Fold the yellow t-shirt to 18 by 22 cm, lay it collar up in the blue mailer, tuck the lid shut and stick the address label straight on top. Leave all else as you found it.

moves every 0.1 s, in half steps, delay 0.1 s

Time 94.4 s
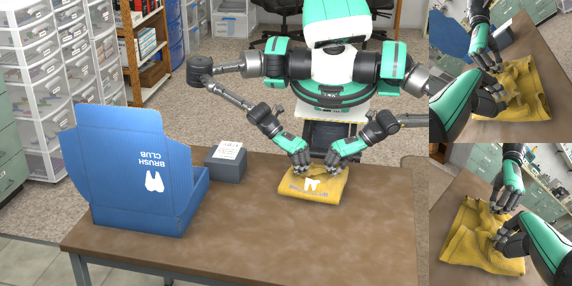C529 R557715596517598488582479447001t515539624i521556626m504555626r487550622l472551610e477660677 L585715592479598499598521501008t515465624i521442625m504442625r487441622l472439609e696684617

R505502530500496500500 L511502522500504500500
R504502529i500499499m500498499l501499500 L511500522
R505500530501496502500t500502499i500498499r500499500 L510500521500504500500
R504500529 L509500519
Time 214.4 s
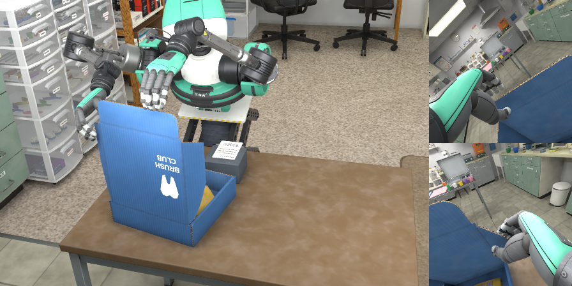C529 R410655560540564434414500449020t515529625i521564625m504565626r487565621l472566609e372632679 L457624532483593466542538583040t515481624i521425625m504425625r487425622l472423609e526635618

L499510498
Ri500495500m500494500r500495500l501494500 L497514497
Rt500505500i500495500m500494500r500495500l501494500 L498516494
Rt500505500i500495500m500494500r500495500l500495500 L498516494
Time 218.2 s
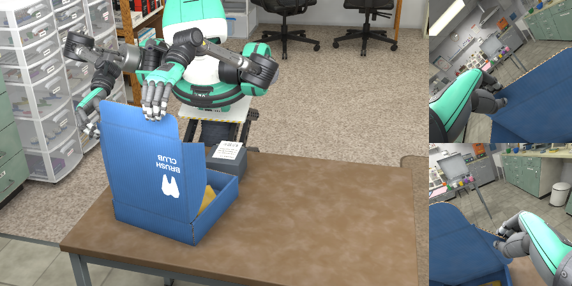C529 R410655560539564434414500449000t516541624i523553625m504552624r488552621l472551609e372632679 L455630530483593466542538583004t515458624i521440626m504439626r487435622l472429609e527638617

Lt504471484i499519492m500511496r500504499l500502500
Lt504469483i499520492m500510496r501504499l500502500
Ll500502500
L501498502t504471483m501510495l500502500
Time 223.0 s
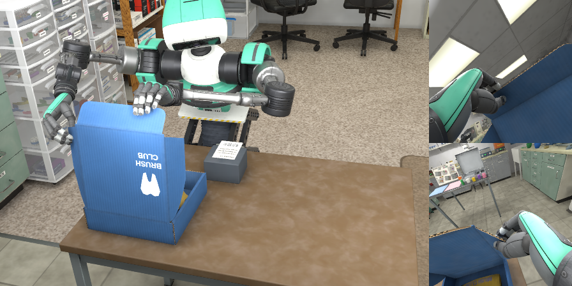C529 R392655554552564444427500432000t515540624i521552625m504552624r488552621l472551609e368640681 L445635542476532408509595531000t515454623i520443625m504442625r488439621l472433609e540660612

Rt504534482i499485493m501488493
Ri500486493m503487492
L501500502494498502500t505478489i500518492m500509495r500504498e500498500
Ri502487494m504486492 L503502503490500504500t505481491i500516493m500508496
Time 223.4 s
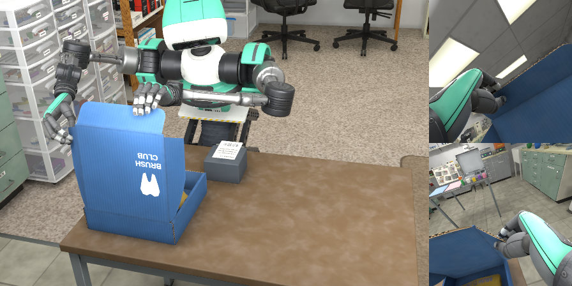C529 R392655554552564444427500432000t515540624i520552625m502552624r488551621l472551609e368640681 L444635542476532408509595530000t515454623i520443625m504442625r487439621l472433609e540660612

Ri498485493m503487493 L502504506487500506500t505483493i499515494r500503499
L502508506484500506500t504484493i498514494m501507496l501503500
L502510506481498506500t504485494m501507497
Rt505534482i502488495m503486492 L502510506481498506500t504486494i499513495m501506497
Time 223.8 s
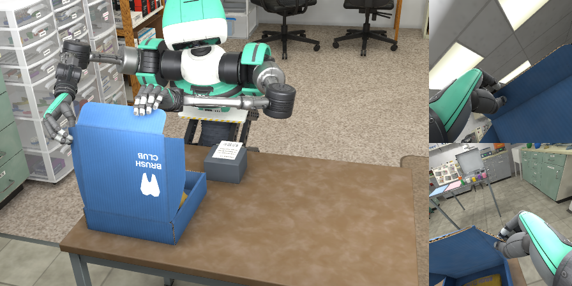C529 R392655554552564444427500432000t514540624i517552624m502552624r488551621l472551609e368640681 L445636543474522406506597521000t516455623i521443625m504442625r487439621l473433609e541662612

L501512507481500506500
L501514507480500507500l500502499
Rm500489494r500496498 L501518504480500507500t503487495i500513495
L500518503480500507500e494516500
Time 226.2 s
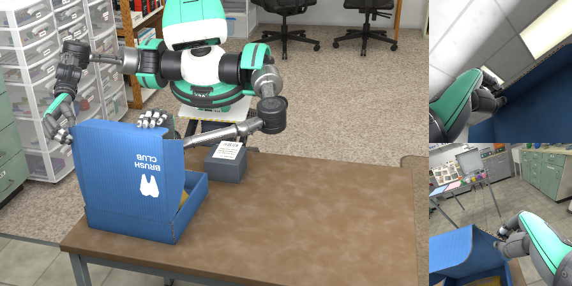C529 R392655554552564444427500432000t516540624i521553625m506552624r488551620l472551609e367640681 L445646544475480405494598480000t516456624i521441626m504441626r487441620l473436609e536675612

L502476511522500494500t500502499i500498499m500498499r500497500l500497500
Rt504534481i498486493m499488493r500498499 L504478510523500493500t500503500i500498500m500497500r500497500l500496500
L505476512523500493500t500512500i500492499m500491499r500491500l500492500
L504474517523500493500t499518501i500486499m500485499r500489500l500488500
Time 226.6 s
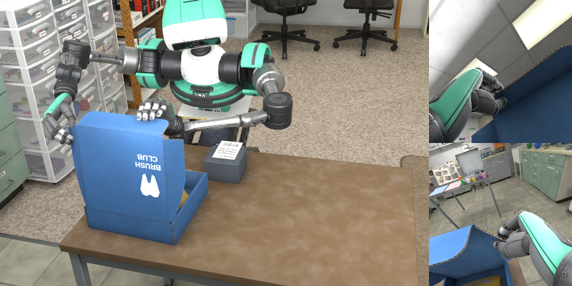C529 R392655554552564444427500432000t516540624i520552625m507552624r488551620l472551609e367640681 L446642545474496403499600496006t516459623i521438626m504437625r487437621l473432609e540671612

L508472530526500493500t499517501i500485499m500488500r501484500l500490500
L511472543528500492500t499511501i500493500m500494501r501491500l500495500e525470502
L513476542526500493500i500500501m500501500r500498501l499500500
L512484532523500496500t500502500i500504500m500503500r500504501l500503500
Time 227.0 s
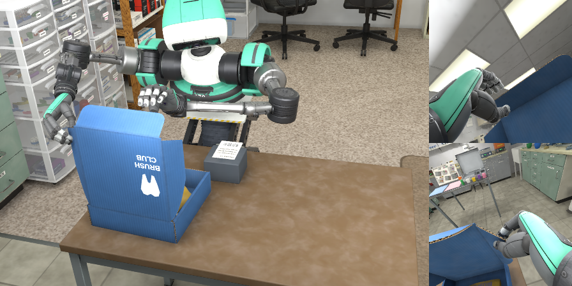C529 R392655554552564444427500432000t516541624i519553625m507552624r488551620l472551609e367640681 L447637552474516405504599515038t515477624i521424625m504424625r488422621l473421609e544666613

L513492518520498501500r500505500l500504500
L516496510519498507500i500502500
Rt504534482i501486494m498487493r500499500 L520496504520496511500t500501500r500502500
L524496500522494516500
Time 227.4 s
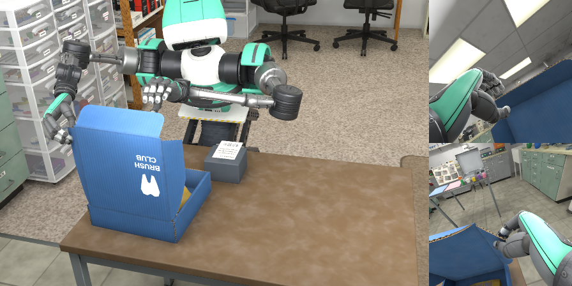C529 R392655554552564444427500432000t516541624i519553625m507552624r488551620l472551609e367640681 L450636556474529408501595530036t515478624i521427625m504427625r488427621l473425609e547664613

L527498498523494520500
L530500495524494524500e503500500
L533498493524492524500
L535496491524490524500
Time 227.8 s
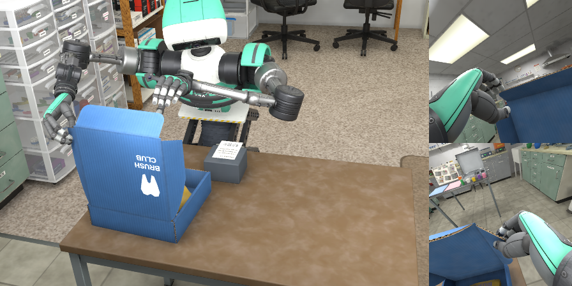C529 R392655554552564444427500432000t516541624i522553625m502551624r488551620l472551609e367640681 L456637555473540413485588545036t515479624i521428625m504427625r488427622l473425609e547665613

L533498490525490526500
L532498488525492526500
L531498489525492526500
L531500489524492524500
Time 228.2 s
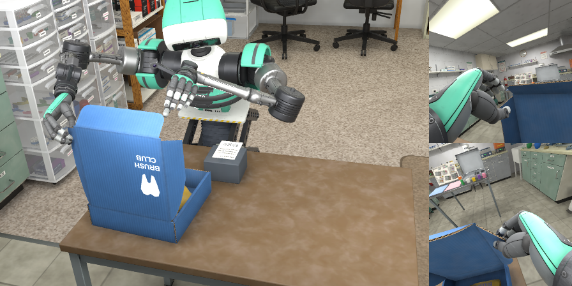C529 R392655554552564444427500432000t516541624i522553625m502551624r488551620l472551609e367640681 L463637553469550419467574558036t515479624i521428625m504427625r488427622l473425609e547666613

L526502488521494521500e501498502
L525504486523494520500
L525506486523494520500
L521512485521494519500
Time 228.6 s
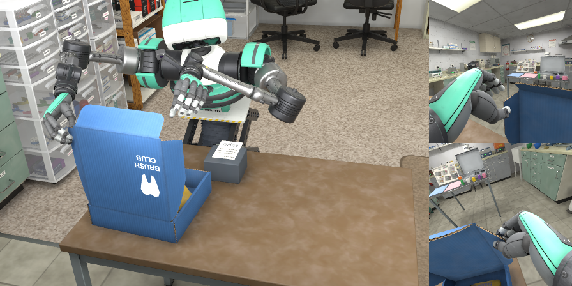C529 R392655554552564444427500432000t516541624i522553625m502551624r488551620l472551609e368639681 L468638551464557426453557567036t515479624i521428625m504427625r488427622l473425609e548666613

L521516482521494519500
L520516483521496519500
L518518481520496517500
Rt503533482i498484493 L516518481519496516500
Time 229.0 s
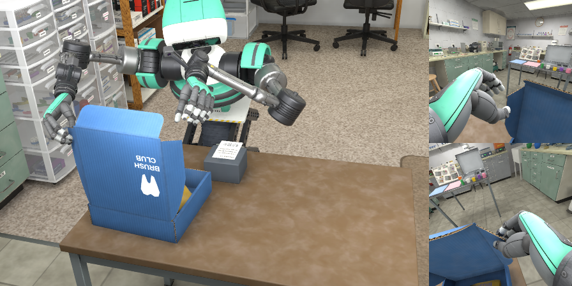C529 R392655554552564444427500432000t516541624i522553625m502551624r488551620l472551609e368640681 L472642547458563434444539573036t515479624i521428625m504427625r488427622l473425609e548668613

L511518482519494516500
L510518484519494516500e497502500
L507516483517496517500
L504512483516496515500
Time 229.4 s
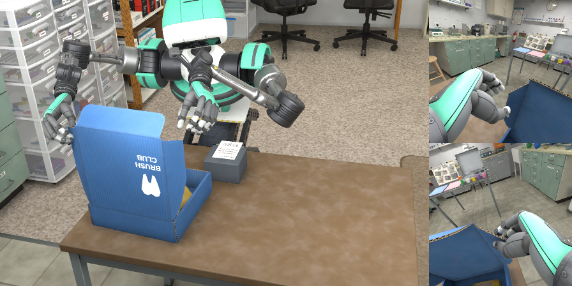C529 R392655554552564444427500432000t518540624i527552625m502551623r488551620l472551609e368640681 L474646543453566442437522575036t515479624i521428625m504427625r488427622l473425609e547670613

Rt501534482i493484492 L497514481516496515500
L494514478515496514500
L495512476513498512500
Rt503534482i503486494m503488492 L493510477512498511500
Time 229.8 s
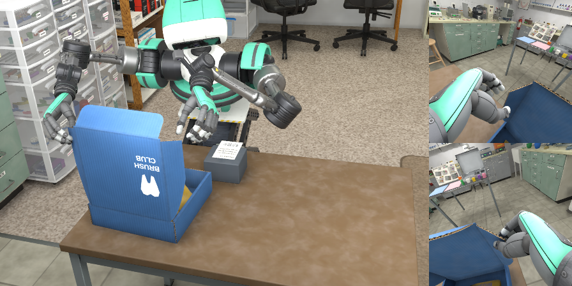C529 R392655554552564444427500432000t516541624i517553625m502551624r488551620l472551609e368639681 L474649539447567448434506575036t515479624i521428625m504427625r488427622l473425609e544670613

L495506485508498506500
hold
hold
Rt500533482i500484493m501488493
L500500500
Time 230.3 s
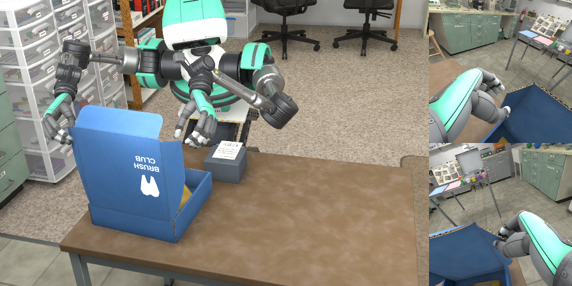C529 R392655554552564444427500432000t517541624i520553625m504551623r488551620l472551609e367640681 L473650537445567451433500574036t515479624i521428625m504427625r488427622l473425609e541670612

L496504495
L491510489
L487514482
L487516479500502500500
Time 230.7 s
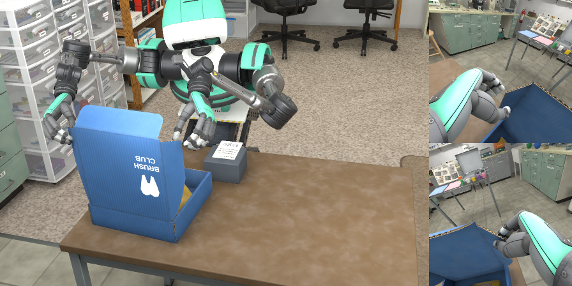C529 R392655554552564444427500432000t517541624i519553625m505552623r488551620l472551609e368640681 L472652535445567451433500574036t515479624i521428625m504427625r488427622l473425609e541670612

L487518479
L486518481
L487514482
L490512485
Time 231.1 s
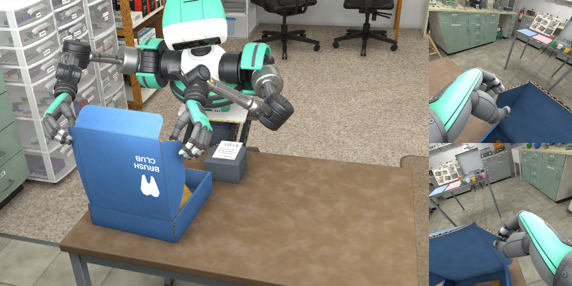C529 R392655554552564444427500432000t517541624i519553625m505552623r488551620l472551609e368639681 L469656530444567451434500575036t515479624i521428625m504427625r488427622l473425609e538671612

L493506492
L497502497500502500500
Rt499533482m500488494
hold
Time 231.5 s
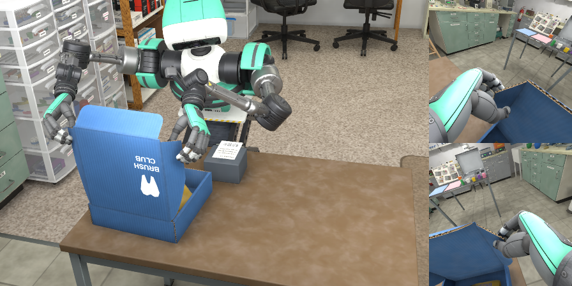C529 R392655554552564444427500432000t517541624i519553625m505552623r488551620l472551609e368639681 L467657529444567452435500576036t515479624i521428625m504427625r488427622l473425609e536671612

hold
Rr500500501 Lt500499500i500502500m500501500r500502500l500502500
Lt500495500i500505500m500505500r500505500l500505500
Li500505500r500505500
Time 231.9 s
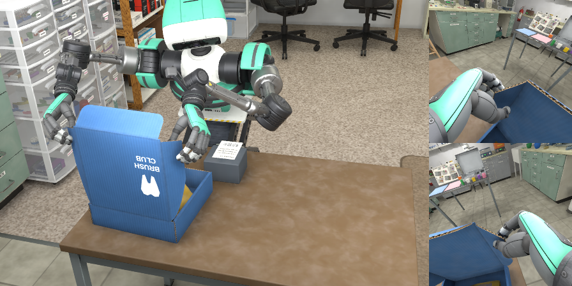C529 R392655554552564444427500432000t517541624i520553625m507552624r487551621l472551609e368639681 L467657528444567452435500576035t515478624i521429625m504428625r488428622l473426609e536672612

Rt498533482r501498499 Lt500495500i500505500m500505500r500505500l500505500
Lt500496500i500505500m500505500r500505500l500505500
Lt500496500i500505500m500505500r500505500l500505500
Lt500496500i500506500m500505500r500505500l500505500
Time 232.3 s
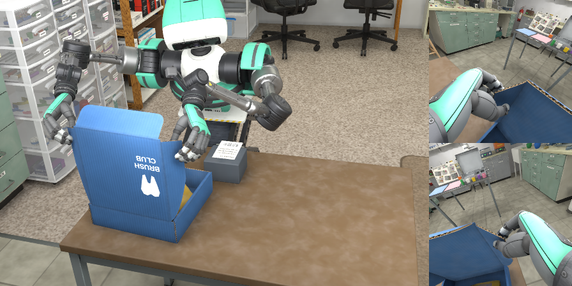C529 R392655554552564444427500432000t517541624i520553625m507552624r488551621l472551609e368639681 L468657528444567452435500576022t515472624i521435626m504435625r488435622l473433609e536672612

Lt500496500i500506500m500505500r500505500l500505500
Lt500496500i500506500m500505500r500505500l500505500
Lt500496500i500506500m500505500r500505500l500505500
Rm498487492 Lt500495500i500506500m499505500r500506500l500505500
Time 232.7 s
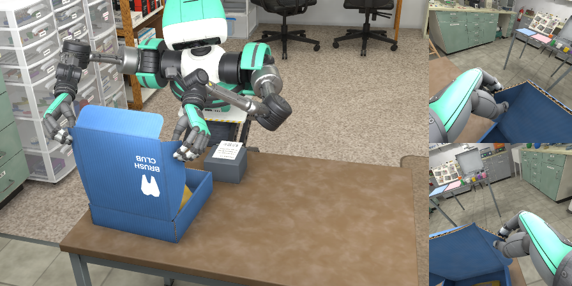C529 R392655554552564444427500432000t517541624i520553625m507552624r488551621l472551609e368639681 L468657529444567452435500576011t515468624i521442626m505441625r488441622l473439609e536672612

Lt500495500i500506500m499505500r500506500l500505500
Lt500495500m500505500r500505500l500505500
Rm503489494 Lt500495500i500501499m500505500l500504500
Lt500497499i500504498m500501499r500503500l500504500
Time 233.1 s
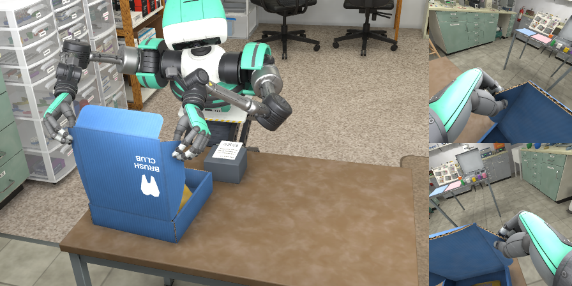C529 R392655554552564444427500432000t515541624i519553625m501551623r488551621l472551609e368639681 L468657529444567452435500576001t515463625i521447626m504447626r487447622l473445609e536671612

Lt502483493i499512495m500503497r500505499l500505500
Lt503471486i498519493m501507496r501505498
Lt505465481i497521490m501509495r501506497l500503500
Lm501508496r501506497
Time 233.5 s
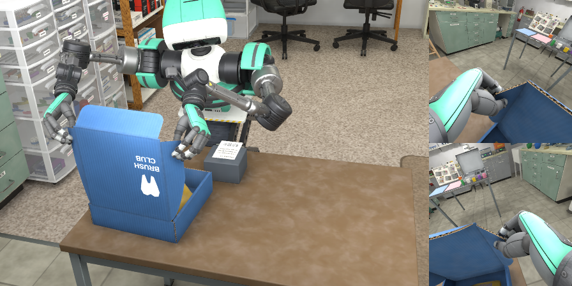C529 R392655554552564444427500432000t515541624i519553625m501551623r488551621l472551609e368640681 L468657529444567452435500576000t515461624i521449626m504448624r487449622l473450609e536672612

Li498522490
hold
Lt504466482
hold
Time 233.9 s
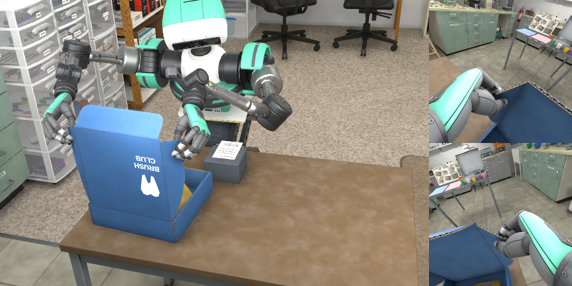C529 R392655554552564444427500432000t515541624i519553625m502551623r488551621l472551609e368640681 L468657529444567452435500576000t515461624i521449626m505449624r487450622l473451609e536672612

hold
R501500502502506499500 L500500506500498500500
R504500502502514499500 L499500508
R507500505500518500500 L501500510500498500500
R508500503500520500500e510480499 L501500510500496500500e507496499
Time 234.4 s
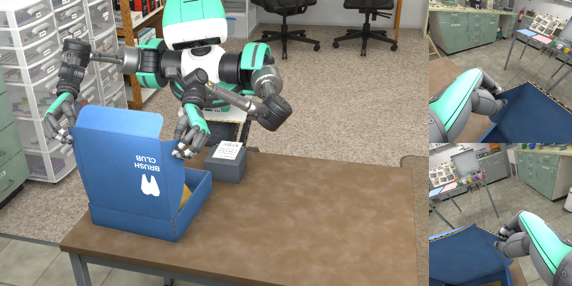C529 R393655554549564441423500436000t515541624i519553625m502552623r488551621l472551609e368639681 L468657529444567451434500575000t515461624i521449626m505449624r487450622l473451609e537672612

R508500503500522500500 L499500511500496500500
R510500502500524500500 L499498511500496500500
R513500502502524499500 L499498511
R513500502502524499500 L499500511500496500500m500506497r501506497
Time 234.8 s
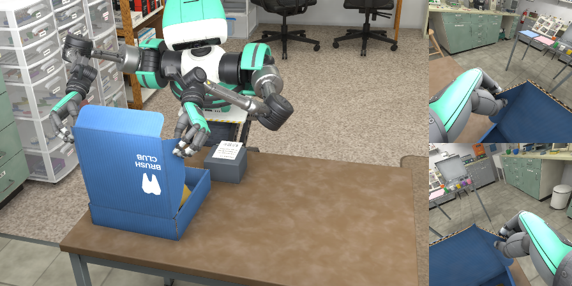C529 R394655555539564433414500450000t515541624i519553625m502552624r488551621l472551609e370635680 L468657532446567449431501573000t515461624i521449626m505449624r487450622l473451609e538671612

R513502502502524499500t499532482m503488493r500498499 L499500511
R514502501502524499500 L498500510503496500500
R514502501503522500500 L498500507
R513504500501520502500 L498500507500498500500
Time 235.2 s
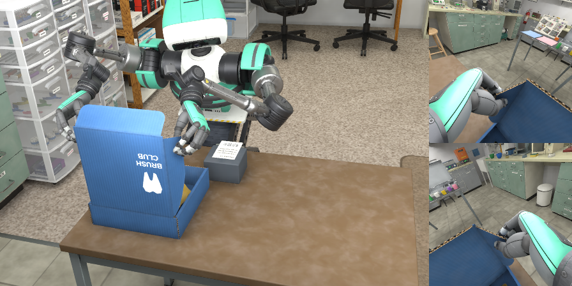C529 R396654555527564428406500465000t514541624i519553625m501552623r488552621l472551609e373632678 L468657534447567448429500571000t516461624i521449626m504449624r487451621l473451609e537672612

R513504500500518500500e523484483 L498500507500498500500
R511504498502516499500 L497500505500498500500
R509504498502510499500 L497500503
hold
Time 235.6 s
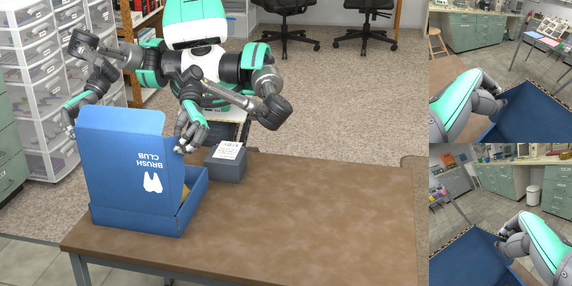C529 R397654556517564425403499477000t514541624i519553625m501552623r488552621l472551609e377629675 L468657535448567446428500569000t516461624i521449626m504449624r487452621l473451609e537672612

hold
R506504498502502499500t499530485r500498499 L497500503500498500500t503467483i498521490m500505498
R509504498502506499500t498527487i501486494m503489494r500499500 L495500504500496500500t502470485i498519491m500504499r502504498
R511504498502506499500t498525488i501488495 L493500504502496499500t502472487i498518492m500503499
